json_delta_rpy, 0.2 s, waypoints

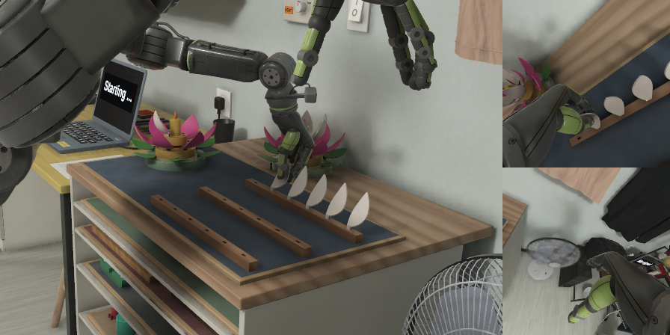R 422 -380 386, 0 -1 -100, 100 0 0, 96, tips 15 -12 123, 21 106 124, 4 106 125, -13 107 122, -28 104 102. L 514 304 58, -35 -17 -92, -84 -38 39, 0, tips 15 -38 125, 24 -54 125, 6 -53 126, -10 -40 66, -22 -39 59. Base. Camera 199 -1031 493, 17 94 -29, 99 -17 4

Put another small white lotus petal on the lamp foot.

{"right": {"position": {"x": 0.2, "y": 0.2, "z": 0.0}}, "left": {"position": {"x": 0.0, "y": 0.2, "z": -0.2}, "thumb": {"thumb_x": 0.0, "thumb_y": -4.0, "thumb_z": -2.0}, "index": {"index_x": 0.0, "index_y": 1.0, "index_z": -1.0}, "middle": {"middle_x": 0.0, "middle_y": 2.0, "middle_z": -2.0}, "ring": {"ring_x": -0.1, "ring_y": -0.1, "ring_z": -0.6}, "little": {"little_x": 0.3, "little_y": 0.0, "little_z": 0.0}}, "base": {"forward": 0.0, "left": -0.2, "turn_left": 0.0}}
